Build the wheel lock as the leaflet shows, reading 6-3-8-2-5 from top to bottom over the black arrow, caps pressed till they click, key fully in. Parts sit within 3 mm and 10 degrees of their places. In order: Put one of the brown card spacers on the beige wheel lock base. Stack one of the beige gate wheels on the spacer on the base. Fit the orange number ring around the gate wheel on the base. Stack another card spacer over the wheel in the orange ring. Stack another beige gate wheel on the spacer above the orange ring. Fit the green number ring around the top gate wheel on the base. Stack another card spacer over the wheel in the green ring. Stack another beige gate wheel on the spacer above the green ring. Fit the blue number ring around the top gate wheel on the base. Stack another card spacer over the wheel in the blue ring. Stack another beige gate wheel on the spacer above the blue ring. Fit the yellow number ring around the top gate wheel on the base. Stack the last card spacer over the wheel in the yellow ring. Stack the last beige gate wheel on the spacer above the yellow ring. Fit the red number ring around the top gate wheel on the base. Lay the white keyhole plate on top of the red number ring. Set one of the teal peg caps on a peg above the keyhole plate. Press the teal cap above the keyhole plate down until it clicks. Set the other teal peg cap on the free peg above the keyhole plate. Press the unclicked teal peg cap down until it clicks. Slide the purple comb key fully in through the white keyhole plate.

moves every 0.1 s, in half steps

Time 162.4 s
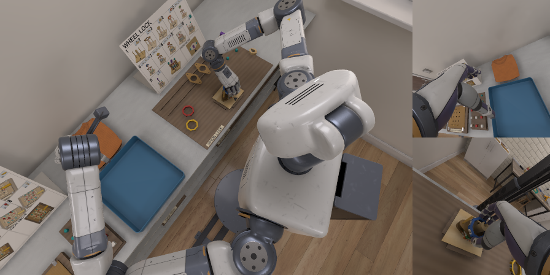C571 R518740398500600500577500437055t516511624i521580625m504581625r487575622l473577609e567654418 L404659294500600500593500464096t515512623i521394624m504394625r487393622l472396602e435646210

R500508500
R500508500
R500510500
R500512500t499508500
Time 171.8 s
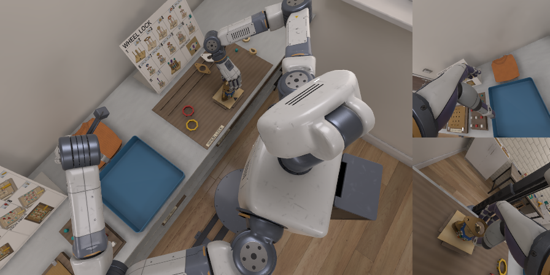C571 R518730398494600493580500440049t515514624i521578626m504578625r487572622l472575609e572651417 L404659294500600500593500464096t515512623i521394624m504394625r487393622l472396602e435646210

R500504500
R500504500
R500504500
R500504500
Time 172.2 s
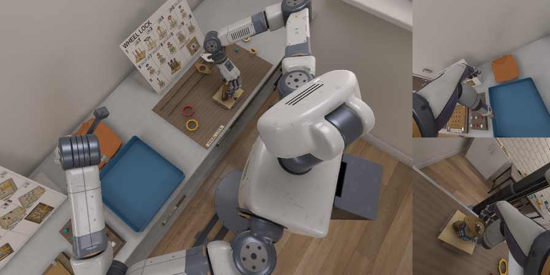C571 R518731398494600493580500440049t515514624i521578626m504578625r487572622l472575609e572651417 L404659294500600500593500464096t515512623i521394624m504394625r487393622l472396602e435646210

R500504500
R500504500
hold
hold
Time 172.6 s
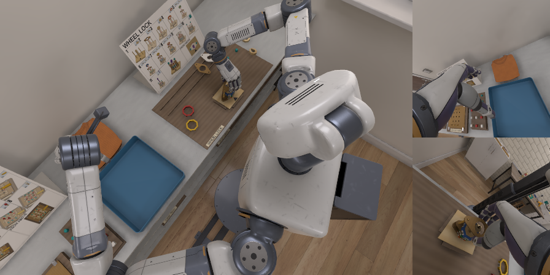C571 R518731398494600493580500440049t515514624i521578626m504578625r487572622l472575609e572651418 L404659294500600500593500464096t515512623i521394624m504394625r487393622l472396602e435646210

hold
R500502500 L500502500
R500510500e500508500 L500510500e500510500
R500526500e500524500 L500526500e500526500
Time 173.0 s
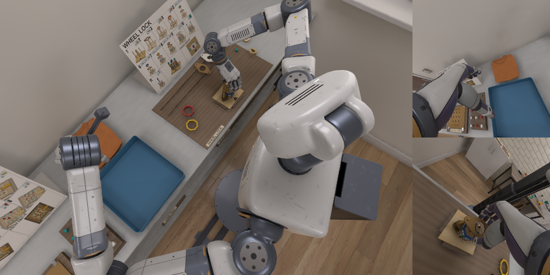C571 R518733398494600493580500440049t515514624i521578626m504578625r487572622l472575609e572652418 L404660294500600500593500464096t515512623i521394624m504394625r487393622l472396602e435646210

R500542500e500538500 L500542500e500540500
R498548499e500544500 L500548500e500546500
R498538499t501508499m501498500e500540500 L500540500e500540500
R500522500e502528501 L500522500e499526502
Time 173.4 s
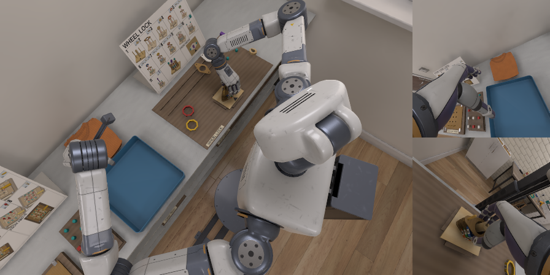C571 R518741398494600493580500440049t515514624i521578626m504579625r487572622l472575609e571659418 L404668294500600500593500464096t515512623i521394624m504394625r487393622l472396602e435654210

hold
hold
hold
hold
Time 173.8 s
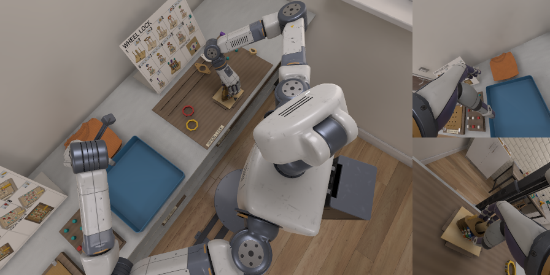C571 R518741398494600493580500440049t515515624i521578626m504579625r487572622l472575609e572661418 L404668294500600500593500464096t515512623i521394624m504394625r487393622l472396602e434656210

hold
Rt500504500i500497500m500498500
Rt500501500i500499500m500499500
Rt500498500i500502500m500502500r500502500l500502500
Rt500496500i500504500m500504500r500504500l500504500
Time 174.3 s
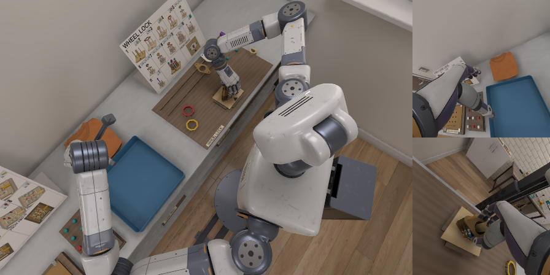C571 R518741398494600493580500440051t515513624i521579626m504579626r487572622l472575609e572661418 L404669294500600500593500464096t515512623i521394624m504394625r487393622l472396602e434656210

Rt500495500i500506500m500506500r500510500l500510500
Rm500504500r500511500l500510500
Rt500499500
hold
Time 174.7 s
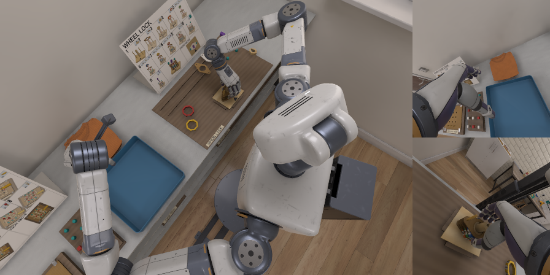C571 R518741398494600493580500440061t515509624i521584626m504584626r487584622l472586609e572661418 L404669294500600500593500464096t515512623i521394624m504394625r487393622l472396602e435656210

hold
hold
R500498500e500496500 L500498500e500496500
R500486500e500484500 L500486500e500484500
R500468500e500470500 L500468500e500470500
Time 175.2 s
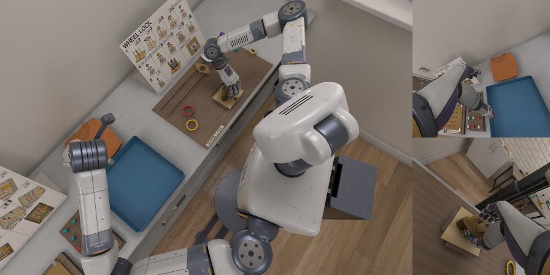C571 R518739398494600493580500440060t515509624i521585626m504584626r487585622l472586609e572660418 L404667294500600500593500464096t515512623i521394624m504394625r487393622l472396602e435655210

R500454500e503460499 L500454500e499458502
R500454500e500456500 L500454500e500456500
R500466500e498462499 L500466500e501462498
Re497478501
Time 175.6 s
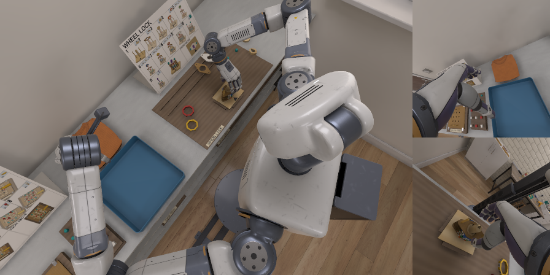C571 R518731398494600493580501440060t515509624i521585626m504584626r487585622l472586609e572652418 L404659294500600500593500464096t515512623i521394624m504394625r487393622l472396602e434647210

hold
hold
hold
hold
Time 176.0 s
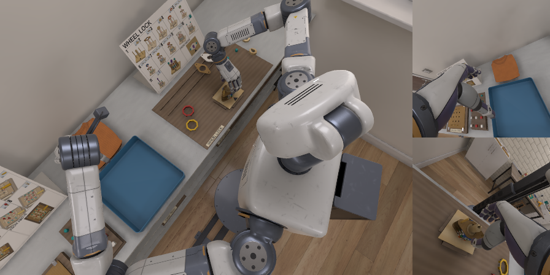C571 R518732398494600493580500440060t515509624i521585626m504584626r487585622l472586609e572651418 L404659294500600500593500464096t515512623i521394624m504394625r487393622l472396602e434646210

R502480505500506500500t500503500i500499500m500497500r500498500l500498500
R504462520500514500500t500504500m500499500r500497500l500497500
R508452550503538499500t500509500i500497500m500498500r500497500
R514460585503562497500t500502500i501500500
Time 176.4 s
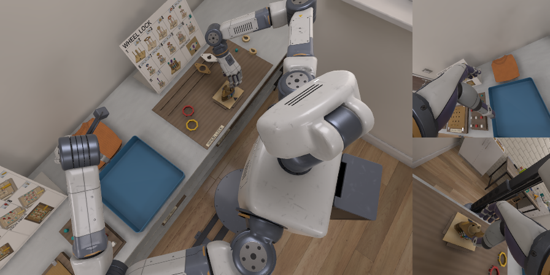C571 R519725404493600495570501429053t515515624i521583626m504583626r487582622l472583609e575649417 L404659294500600500593500464096t515512623i521394624m504394625r487393622l472396602e434646210

R522474624502590495500t500505500i500497500m500497500
R526488647502606495500t500497500m500498500
R527498665501620494500
R527500670501622494500
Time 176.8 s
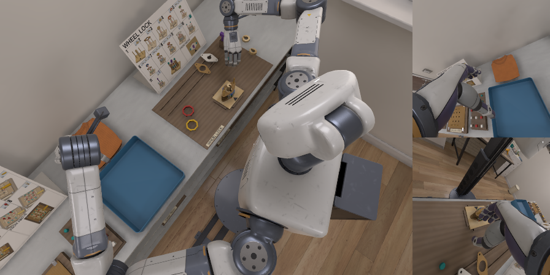C571 R524723432496600499508499400052t515514624i521581626m504581626r487582622l472583609e582647415 L404659294500600500593500464096t515512623i521394624m504394625r487393622l472396602e434646210

R526502663501618494500
R524500647501608494500
R522502617500594496500
R524502594499582497500
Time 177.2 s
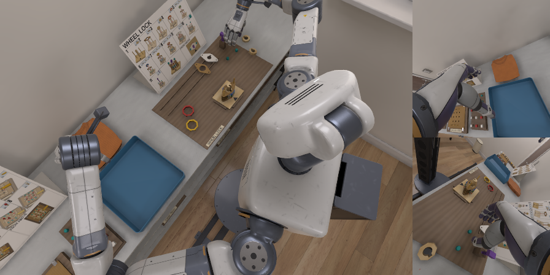C571 R529723458499600499443499418053t515513624i521581626m504581626r487582622l472583609e580649416 L404659294500600500593500464096t515512623i521394624m504394625r487393622l472396602e435646210

R526502573501582498500
R531502564501586498500
R538506563503596499500
R542516567502606501500
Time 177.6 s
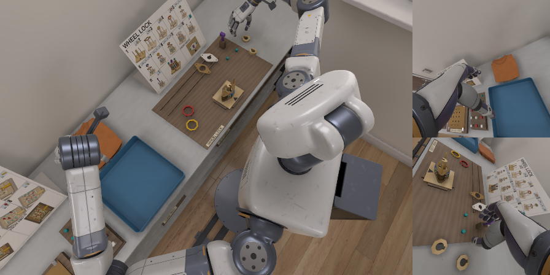C571 R535723471500600500407500463053t515513624i521581626m504581626r487582622l472583609e584647415 L404659294500600500593500464096t515512623i521394624m504394625r487393622l472396602e435646210

R547544571502614501500
R544568568500610500500
R533568550500582500500
R517550530500550500500
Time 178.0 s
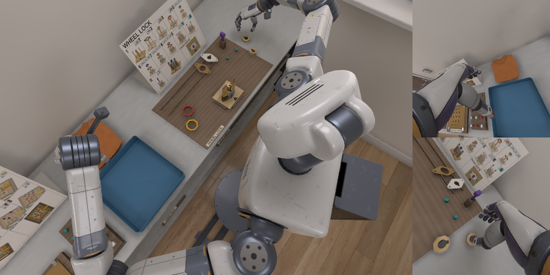C571 R543733482499600499403500524053t515513624i521581626m504581626r487582622l472583609e589645413 L404659294500600500593500464096t515512623i521394624m504394625r487393622l472396602e434646210

R509534515503528499500 L500500500
R506528511503522499500
R507528510500520500500
R507526510500520500500
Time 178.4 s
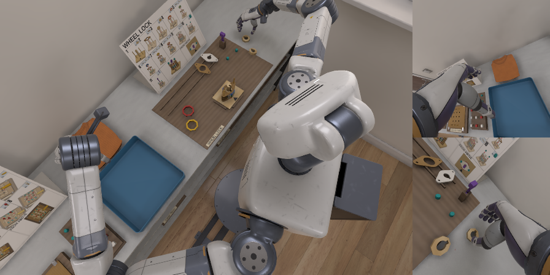C571 R544739485500600500408500539053t515513624i521581626m504581626r487582622l472583609e589647413 L404659294500600500593500464096t515512623i521394624m504394625r487393622l472396602e435646210

R505524509500518500500
R506516507
R501506503
hold
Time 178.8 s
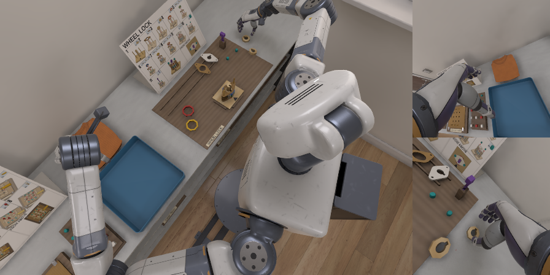C571 R545741486500600500411500545053t515513624i521581626m504581626r487582622l472583609e589649413 L404659294500600500593500464096t515512623i521394624m504394625r487393622l472396602e435646210

hold
hold
R494500499 B500500499
R485500500500498500500 B500500495
R477498498 B500500492
